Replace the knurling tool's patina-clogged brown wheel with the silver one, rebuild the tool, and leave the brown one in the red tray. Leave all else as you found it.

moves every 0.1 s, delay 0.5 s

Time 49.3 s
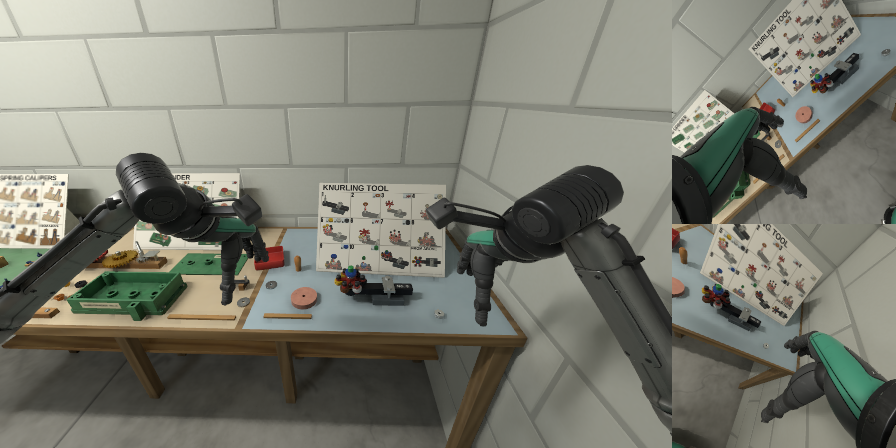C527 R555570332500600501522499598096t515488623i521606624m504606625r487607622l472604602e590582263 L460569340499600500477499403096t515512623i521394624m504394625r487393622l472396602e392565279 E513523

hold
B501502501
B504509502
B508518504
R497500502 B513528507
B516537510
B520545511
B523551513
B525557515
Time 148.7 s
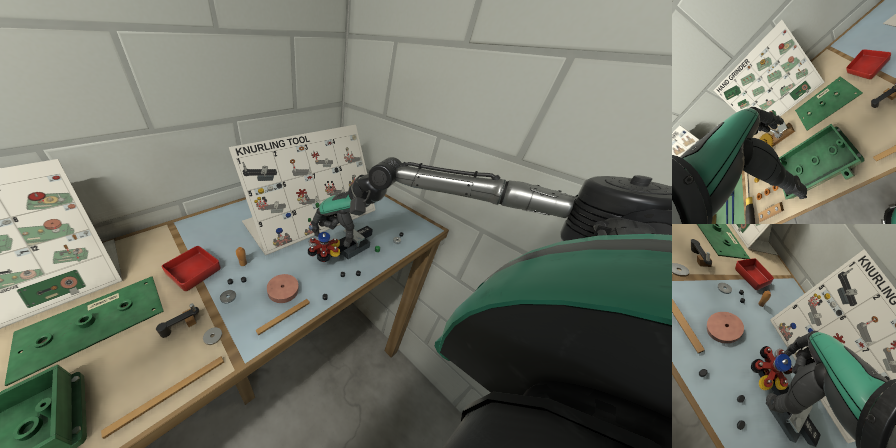C537 R502602372500600500409500541045t516507624i515589625m506543574r490540566l479539559e593543316 L387565267500600499561499421096t515512623i521394624m504394625r488393622l472396602e392561176 E462534

R520500510
R513500519i498495500
R503500523i497501499
R491500519i498504500
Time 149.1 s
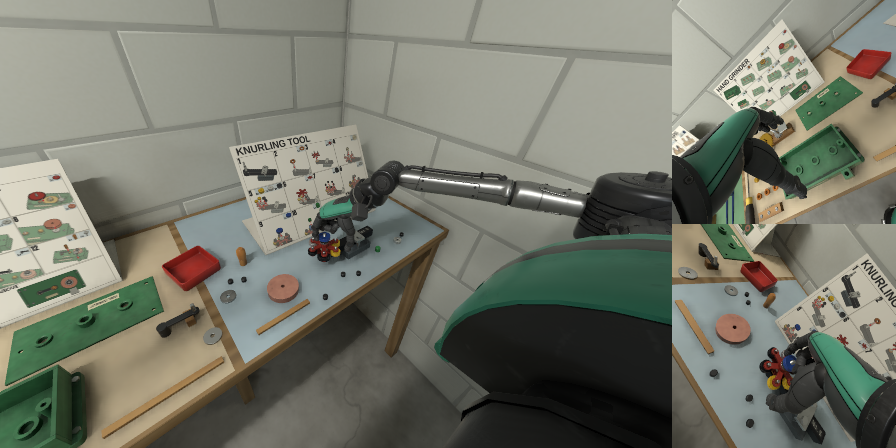C537 R504602366500600500409500541045t515507624i517589626m506543574r490540566l479539559e597538313 L387565267500600499561499421096t515512623i521394624m504394625r487393622l472396602e392561176 E462534

R484500511i498507500
R480499500i499509500
R480499490i500510500
R487499482i501508500
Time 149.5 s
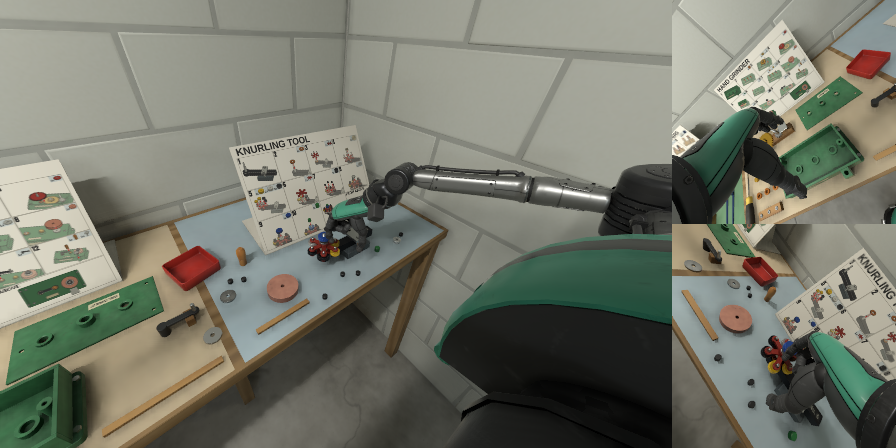C537 R510602370500600500409500541039t515507624i516578626m506543574r490540566l479539559e597538313 L387565267500600499561500421096t515512623i521394624m504394625r487393622l472396602e391561177 E462534

R496500478i503502500
R509499481
R516499488i502496500
R520499500i501495500
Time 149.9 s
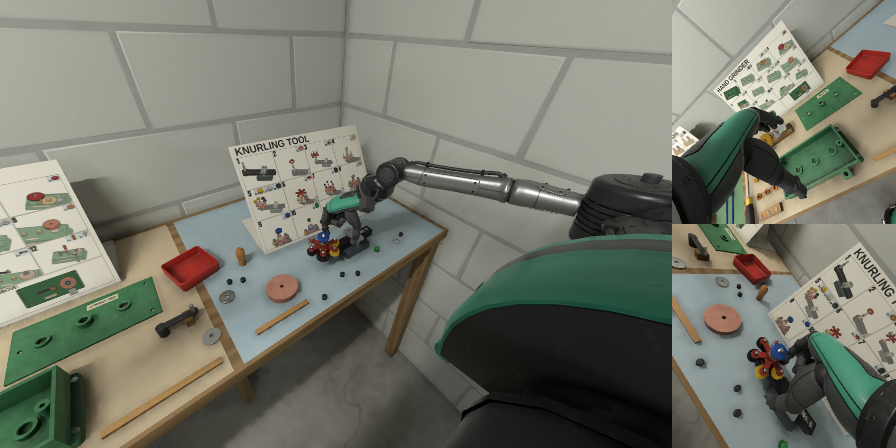C537 R504602374500600500409500542042t515507624i513585625m506543574r490540566l479539559e593542316 L387565267500600499561499421096t515512623i521394624m504394625r487393622l472396602e391561176 E462534

R519500510i499492501
R514500519i498491501
R507501525i495491500
R497502526i493496499
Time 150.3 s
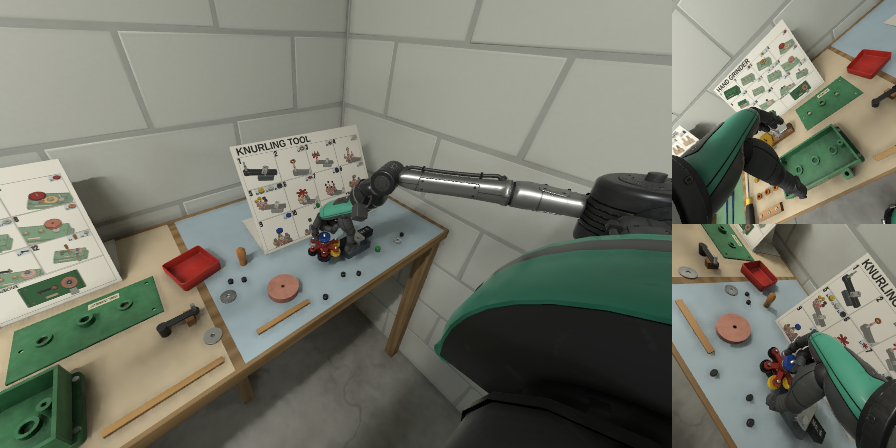C537 R504602367500600500409500541047t516507624i516593625m506543574r490540566l479539559e597538313 L387565267500600499561499421096t515512623i521394624m504394625r487393622l472396602e392561177 E462534

R485502519i494505500
R480502505i495510500
R479501491i496511500
R486499480i499507500
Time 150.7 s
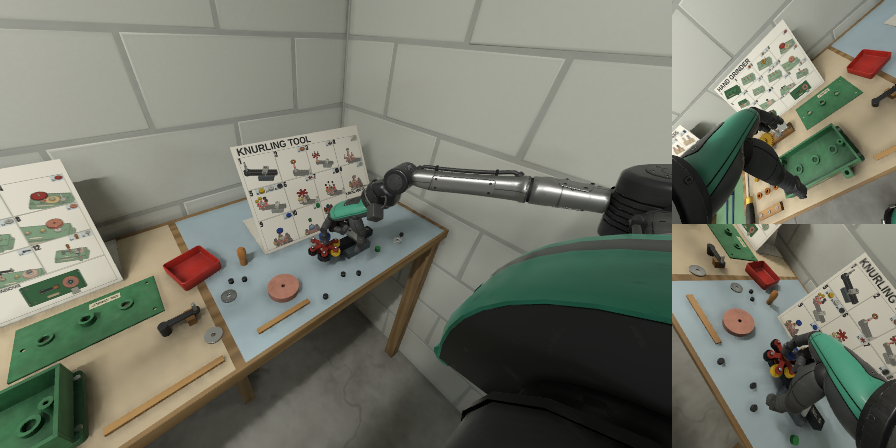C537 R509602369500600500408500539041t515507624i522581626m506543574r490540566l479539559e598537314 L387565267500600500561500421096t515512623i521394624m504394625r487393622l472396602e392561178 E462534

R497498477i500502500
R510499482i501499500
R517500490i501497500
R520500501i501495500
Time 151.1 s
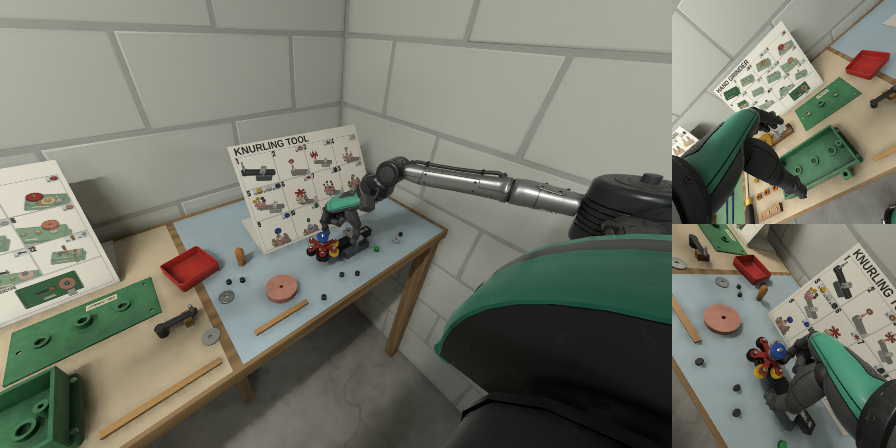C538 R504602373500600500409500541042t515507624i513584625m506543574r490540566l479539559e593542315 L387565267500600499561499421096t515512623i521394624m504394625r487393622l472396602e391561176 E462534

R519499511i499494500
R513500520i497496500
R504500525
R491501520i498505500
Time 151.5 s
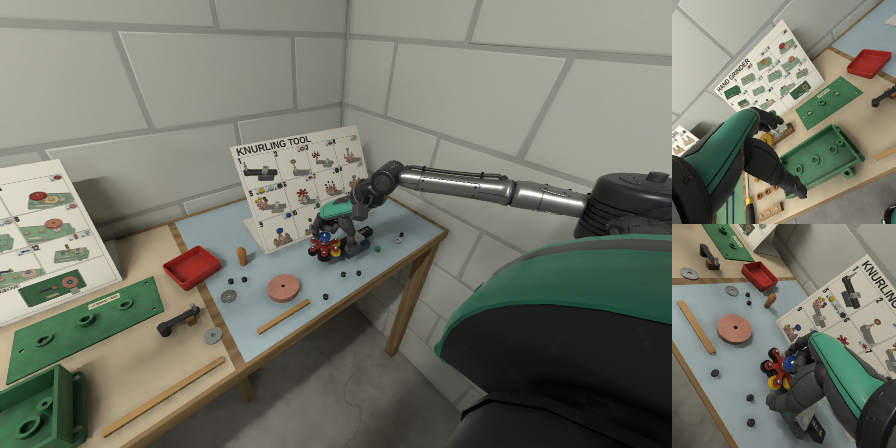C537 R504602366500600500409500541046t516507624i514593625m506543574r490540566l479539559e597538314 L387565267500600499561499421096t515512623i521394624m504394625r488393622l472396602e392561177 E462534

R483500512i499506500
R479499500i500505500
R481499492i501504500
R488499492i502501500
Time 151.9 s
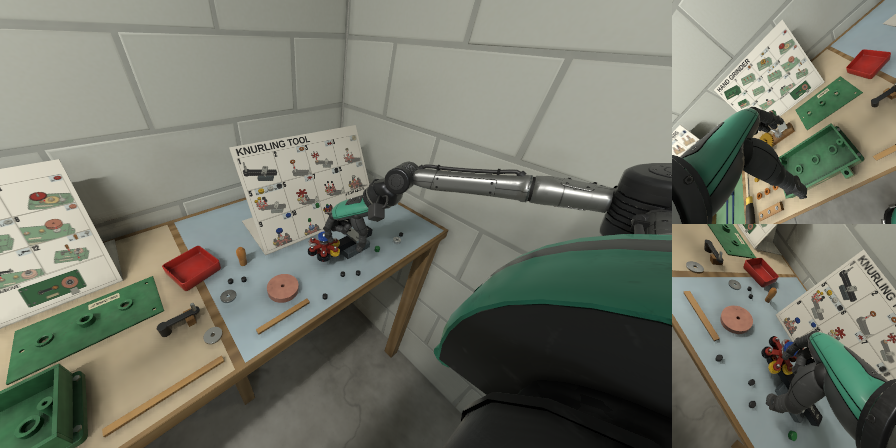C537 R510602370500600500409500541040t515507624i515580625m506543574r490540566l479539559e597537313 L387565267500600499561500421096t515512623i521394624m504394625r487393622l472396602e391561177 E462534

R496499496i502498501
Ri502498501
Ri501497500
hold
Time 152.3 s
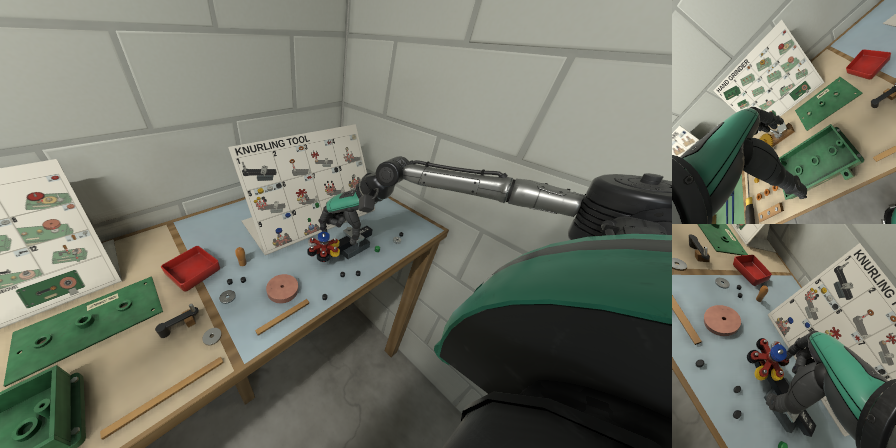C537 R504602373500600500409500541044t515507624i513589625m506543574r490540566l479539559e594543316 L387565267500600499561499421096t515512623i521394624m504394625r487393622l472396602e392561176 E462534

R498500501i500496500
R489499504e491504507
R481499507i500496500
R484498506i500499500
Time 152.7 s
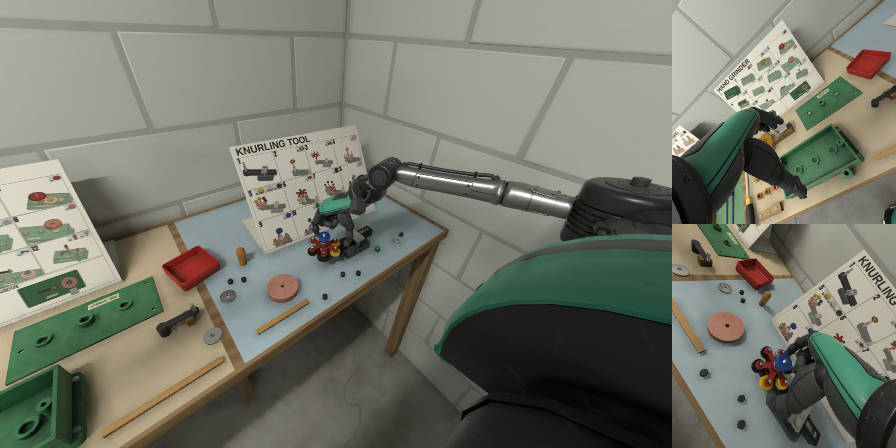C537 R502602372500600500409500541045t516507624i515589626m506543574r490540566l479539559e593543317 L387565267500600499561499421096t515512623i521394624m504394625r487393622l472396602e391561176 E462534

Ri500501500
R500499501
hold
Rt500506501i500495500
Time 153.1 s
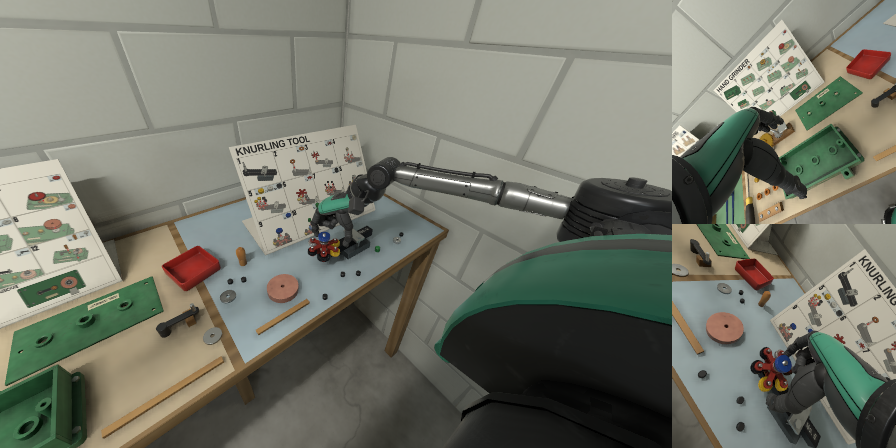C537 R499602373500600500409500541043t515507624i515586626m506543574r490540566l479539559e590545319 L387565267500600499561500421096t515512623i521394624m504394625r487393622l472396602e391561176 E462534

Ri500495500
Ri500495500
Rt500503500i500495500
Ri500495500
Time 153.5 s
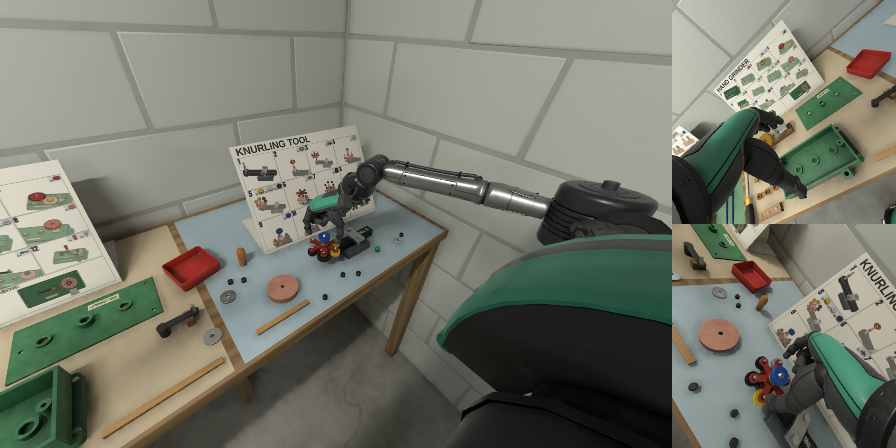C537 R496602374500600500409500541043t515507624i515586625m506543574r490540566l479539559e589546320 L387565267500600499561499421096t515512623i521394624m504394625r487393622l472396602e392561176 E462534

Rt500503500i500495500
Rt500503500i500495500
Rt500504500i500495500
Rt500504500i500495500
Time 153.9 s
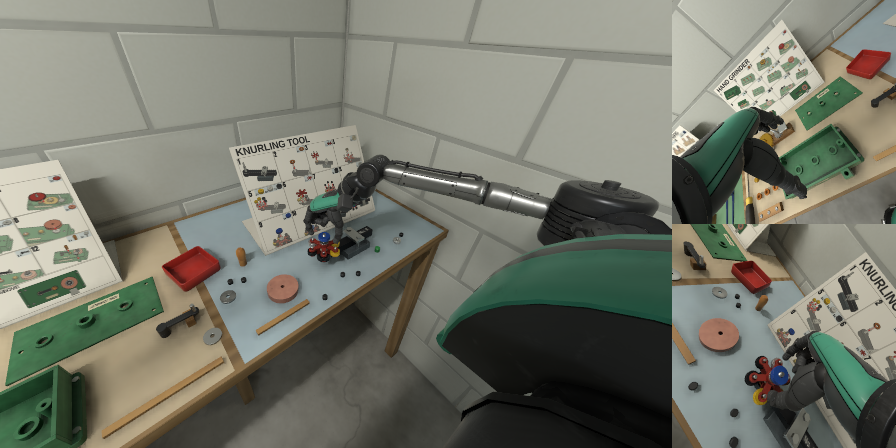C537 R496602374500600500409500541035t515512625i515581626m506543574r490540566l479539559e589546320 L387565267500600499561499421096t515512623i521394624m504394625r487393622l472396602e392561176 E462534

Rt500505500i500495500
Rt500505500i500495500
Rt500505500i500494500
Rt500505500i500494500
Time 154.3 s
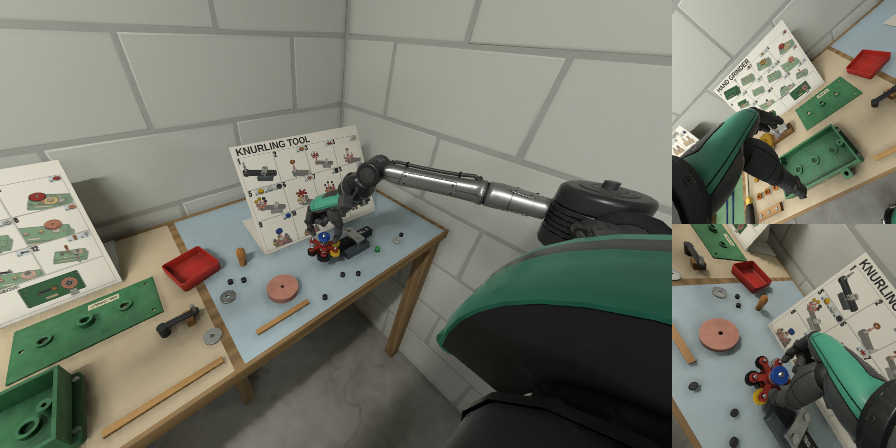C537 R496602374500600500409500541029t515515625i515575626m506543574r490540566l479539559e589546320 L387565267500600499561499421096t515512623i521394624m504394625r487393622l472396602e392561176 E462534

Rt500505500i500494500
Rt499502500i499499500
Rt500507498i501492497r500500499
R500500500t501514496i502486495m500500497r500500497l500501498
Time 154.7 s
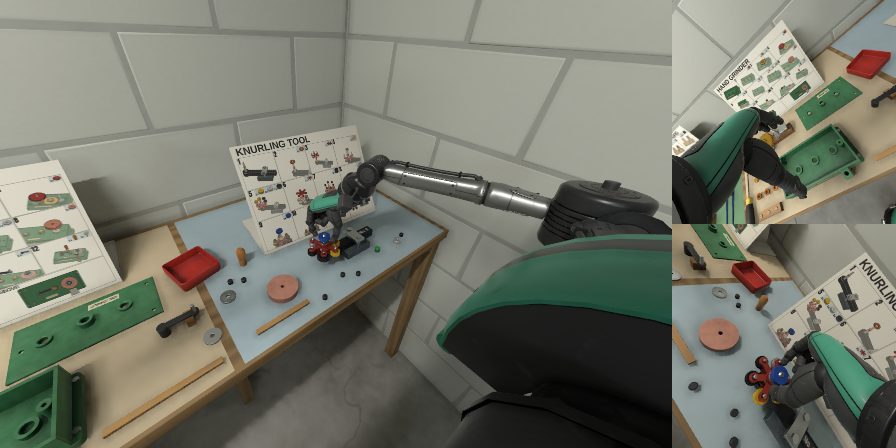C537 R496602374500600500409500541020t516521625i516568626m506543574r490540566l479539559e589546320 L387565267500600499561499421096t515512623i521394624m504394625r487393622l472396602e392561176 E462534

Rt502519494i503481493l501500497
Rm500500497r500500497l501501497
Rm500500497r500500497l501501497
Ri503482494m500500497r500500497
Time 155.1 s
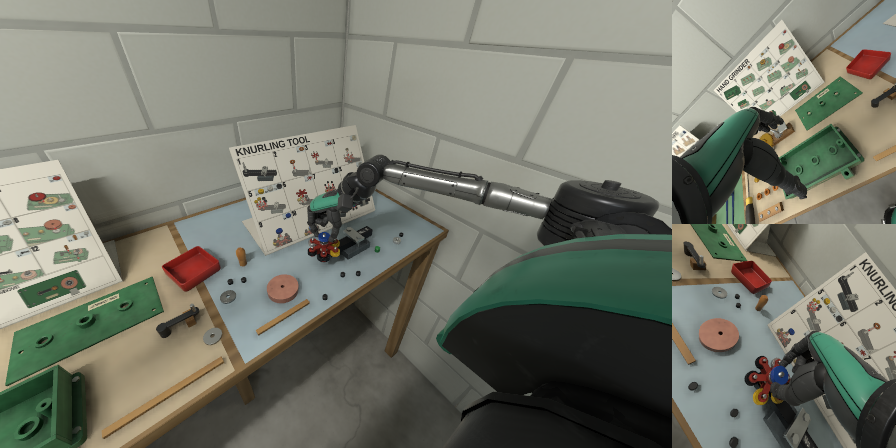C537 R496602374500600500409500541016t515524625i515565626m506543574r490540566l479539559e589546320 L387565267500600499561499421096t515512623i521394624m504394625r487393622l472396602e392561176 E462534

Rm500500497r500500497l500500498
Rm500500497r500500497l500500498
hold
Rm500500497r500501498l500501498
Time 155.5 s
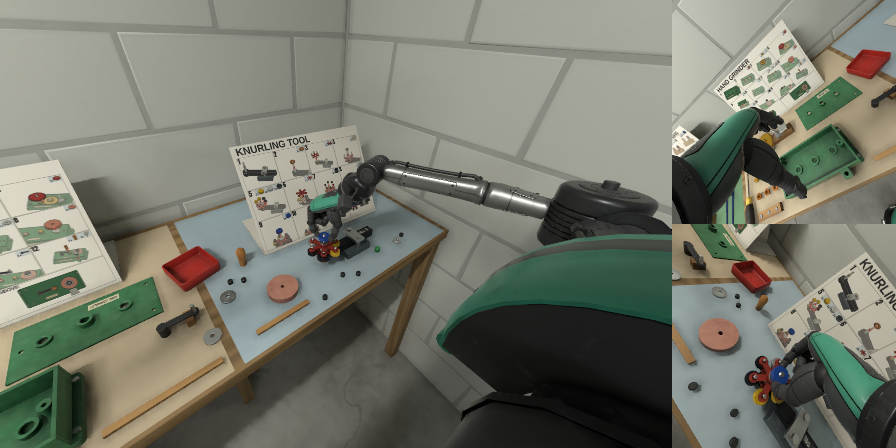C537 R496602374500600500409500541013t515525624i515564625m506544571r490540563l479539556e589546320 L387565267500600499561499421096t515512623i521394624m504394625r487393622l472396602e392561176 E462534

hold
hold
Rm500501498r499501499l500501499
hold
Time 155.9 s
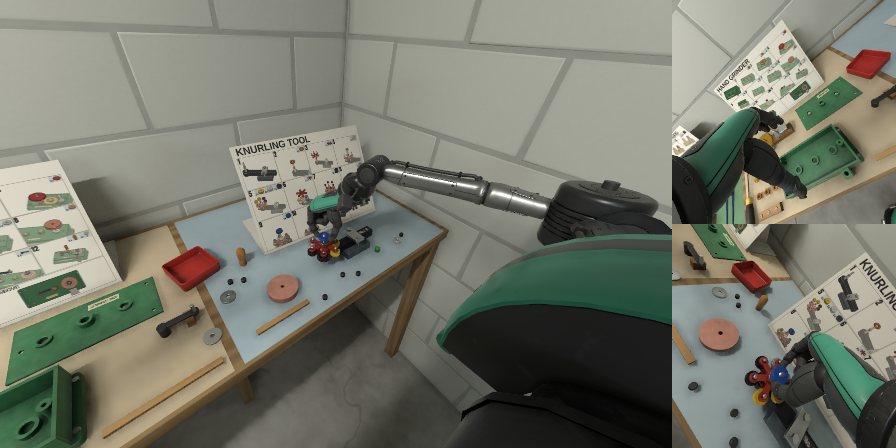C537 R496602374500600500409500541013t515525624i516564625m506544567r490540559l479540553e589546320 L387565267500600499561499421096t515512623i521394624m504394625r487393622l472396602e392561176 E462534

hold
Rr500501499
hold
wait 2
R500499500
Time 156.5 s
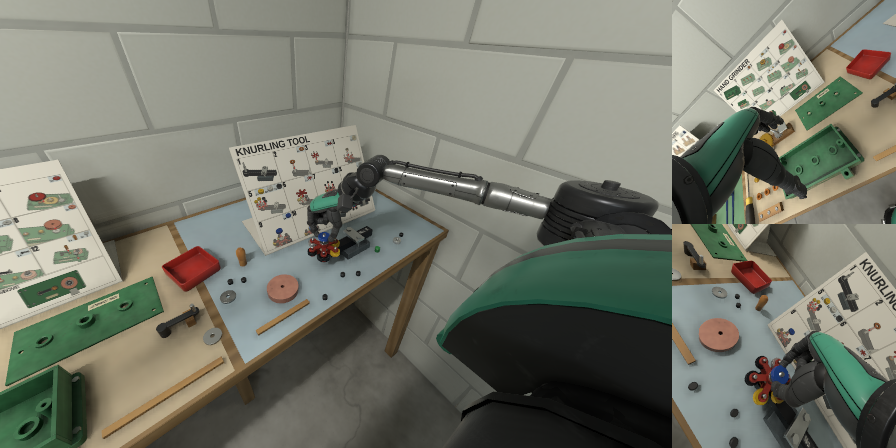C537 R496602374500600500409500541014t515525624i516564625m506545563r490542556l478542551e589546320 L387565267500600499561499421096t515512623i521394624m504394625r487393622l472396602e392561176 E462534

R500498500
R500497500
R500497500
R500497500
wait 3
R501497500
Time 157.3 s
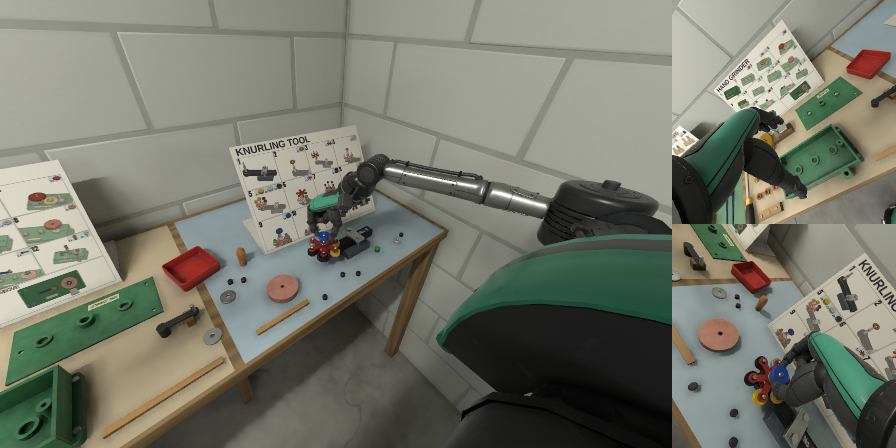C537 R496601374500600500409500541014t515525624i516564625m506545563r490542556l478542551e589546320 L387565267500600499561499421096t515512623i521394624m504394625r487393622l472396602e392561176 E462534

R501494500
R500491500
R500490499
R500487499
R499486499500499500500
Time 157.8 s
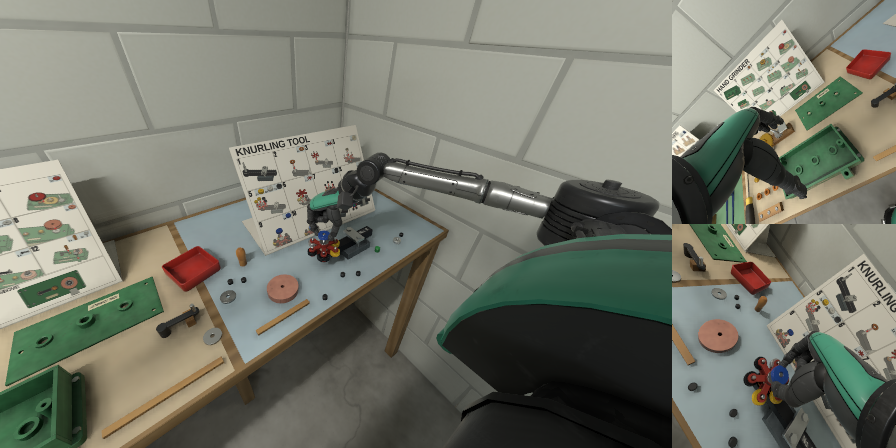C537 R496601374500600500409500541014t515525624i516564625m506545563r490542556l478542551e589546320 L387565267500600499561499421096t515512623i521394624m504394625r487393622l472396602e392561176 E462534

R492491498500495500500
R483497496500490500500
R476500494500486500500
R471500493500483500500
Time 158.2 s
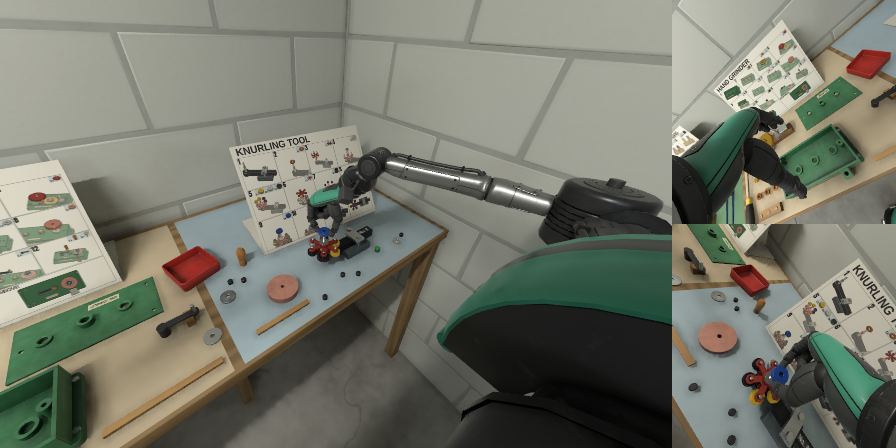C537 R496597374500600500409500541014t515525624i516564625m506545563r490542556l478542551e589545320 L387565267500600499561499421096t515512623i521394624m504394625r487393622l472396602e392561176 E462534

R469500492500481500500
R468500491500481500500
R469500491500481500500
R469501491500481500500
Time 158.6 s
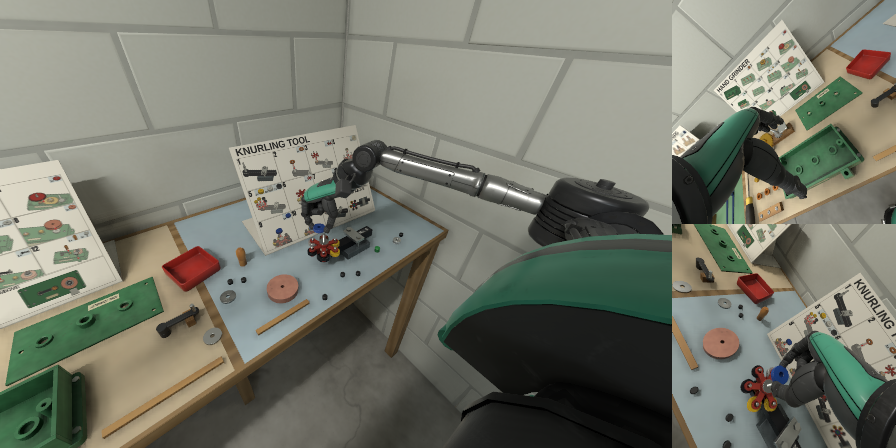C537 R490594373500600500405500530014t515525624i516564625m506545563r490542556l478542551e585548322 L387565267500600499561499421096t515512623i521394624m504394625r487393622l472396602e391561176 E462534

R472503492500481501500
R475507493500482501500
R478518494500486500500
R480529495500490500500
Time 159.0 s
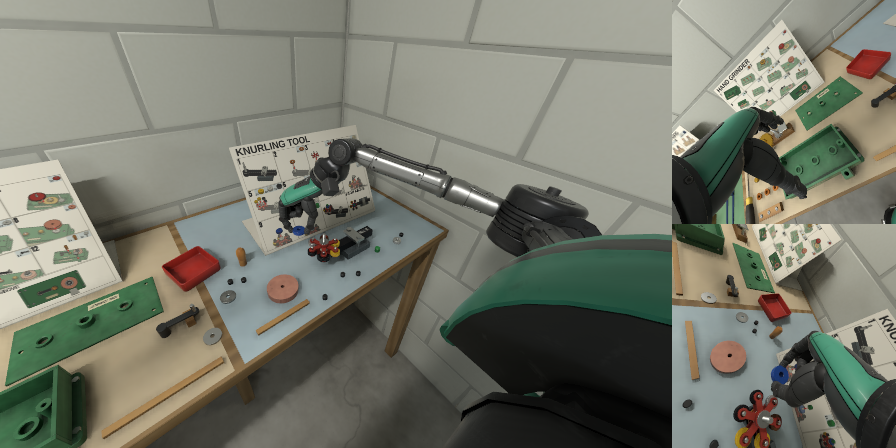C537 R478595369500600500400500503014t515525624i516564625m506545563r490542556l478542551e573553327 L387565267500600499561499421096t515512623i521394624m504394625r487393622l472396602e392561176 E462534

R488541497500495500500
R495548498e493514496
R500545499
R501535500
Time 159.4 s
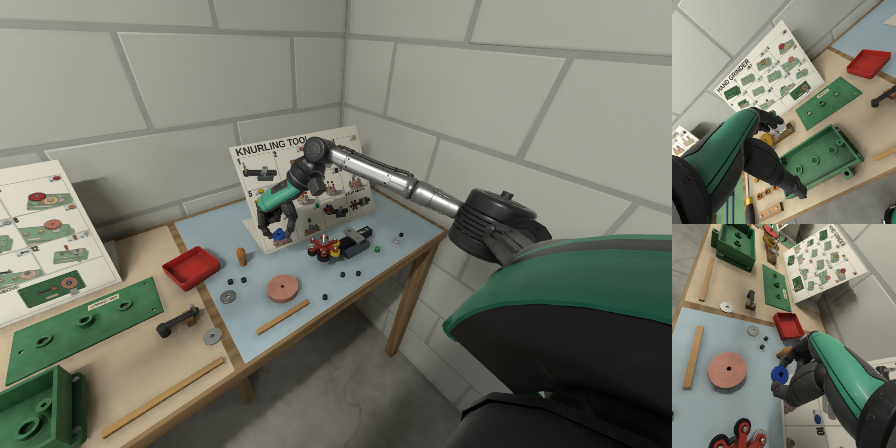C537 R467598366500600500402500479014t515525624i516564625m506545563r490542556l478542551e560558330 L387565267500600499561499421096t515512623i521394624m504394625r487393622l472396602e392561176 E462534

R501523500
R500515500500500500500t502514497i502486496
Rt500505499i500495499
R500502500t500499500i500501500
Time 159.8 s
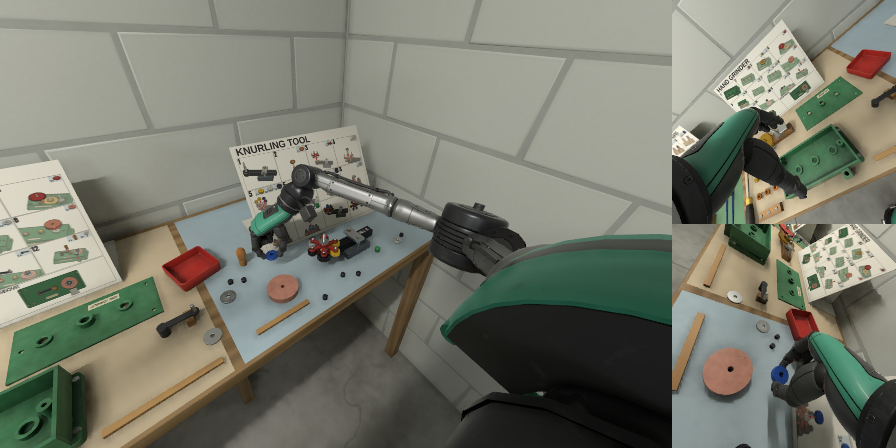C537 R464616365500600500403500474014t515525624i516564625m506545563r490542556l478542551e555564329 L387565267500600499561499421096t515512623i521394624m504394625r487393622l472396602e392561176 E462534

Rt500499500i500501500
Rt500498500i500501500
Rt500498500i500502500
Rt500494500i500507500m500500502r500499501l500499501
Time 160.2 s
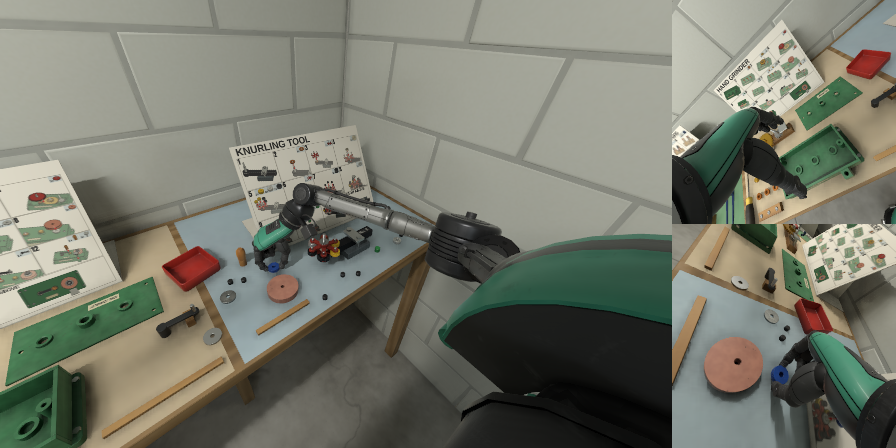C537 R464623366500600500403500474014t516525624i516564625m506545563r490542556l478542551e554566328 L387565267500600499561499421096t515512623i521394624m504394625r487393622l472396602e392561176 E462534

Ri500509500m500499506r500497503l500500503
Rt500497500m500498507r500499506l500499503
Rm500499507r500499505l501497504
Rm500500505l501498505
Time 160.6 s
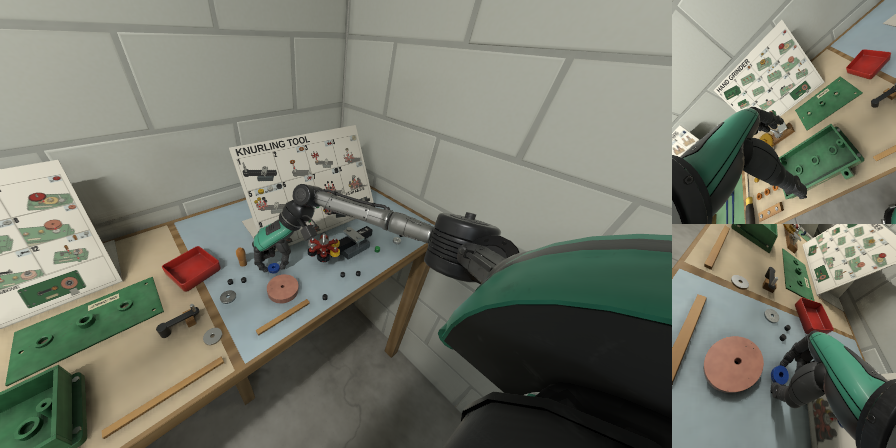C537 R464623366500600500403500474018t515523624i515567626m506545563r490542556l478542551e554566328 L387565267500600499561499421096t515512623i521394624m504394625r487393622l472396602e392561176 E462534

Rm500501504r500500502
Rr500500502
Rm500500501r500500502l500500502
Rr500500502
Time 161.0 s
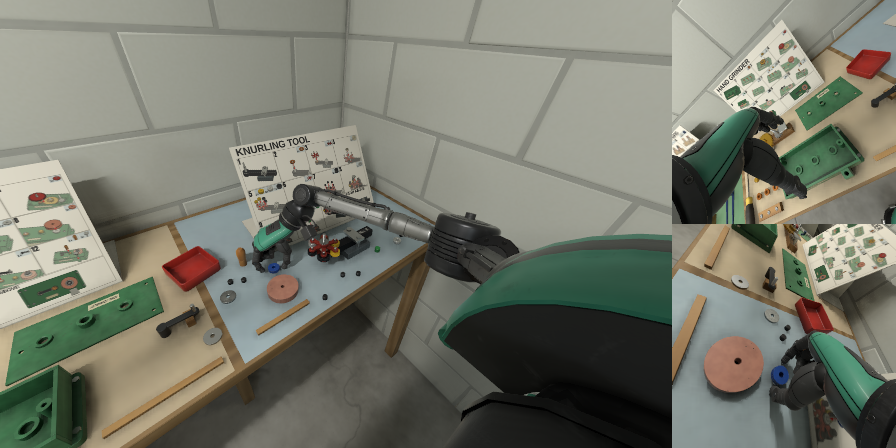C537 R464623366500600500403500474026t515518624i515575626m506543570r490540561l478540555e554566328 L387565267500600499561499421096t515512623i521394624m504394625r487393622l472396602e392561176 E462534

R500497500t500499500i500501500r500500502
R500486500
R500473500
R500459500
R501452500
